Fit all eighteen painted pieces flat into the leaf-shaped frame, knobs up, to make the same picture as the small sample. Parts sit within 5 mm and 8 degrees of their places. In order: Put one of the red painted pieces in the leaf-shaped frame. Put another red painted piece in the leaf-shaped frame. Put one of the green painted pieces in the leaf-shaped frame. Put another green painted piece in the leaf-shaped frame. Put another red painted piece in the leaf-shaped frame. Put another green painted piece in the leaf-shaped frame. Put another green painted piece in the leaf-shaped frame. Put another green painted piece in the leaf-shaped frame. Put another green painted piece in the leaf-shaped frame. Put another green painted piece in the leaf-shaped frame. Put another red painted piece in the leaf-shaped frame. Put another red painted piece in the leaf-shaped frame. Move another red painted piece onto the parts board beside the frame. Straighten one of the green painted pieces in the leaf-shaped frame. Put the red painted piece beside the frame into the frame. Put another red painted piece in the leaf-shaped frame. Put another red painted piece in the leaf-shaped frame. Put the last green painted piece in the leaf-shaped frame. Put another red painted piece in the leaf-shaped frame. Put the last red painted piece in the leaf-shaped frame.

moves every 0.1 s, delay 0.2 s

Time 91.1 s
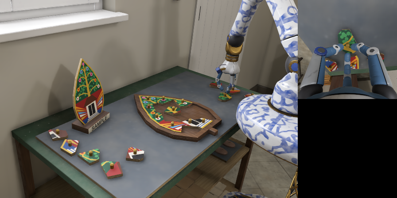C528 R606652575500600500485500599023t500480646i517510646m484510647e612522533

R500513500t500505500i496498500m505497500
R500508500
Rt500505500i496498500m505497499
Rt500505500i496497500m505497499
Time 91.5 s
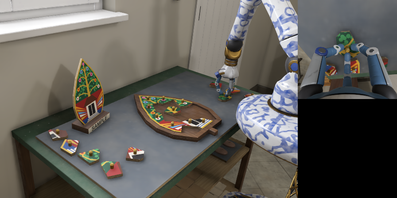C528 R606658576500600500485500599018t500483646i516509647m486508647e611525537

Rt500505500i496497500m505497500
Rt500500499i495497500m500499500
Rt500503498i496498497m504498497
Rt500506497i492496495m508495495
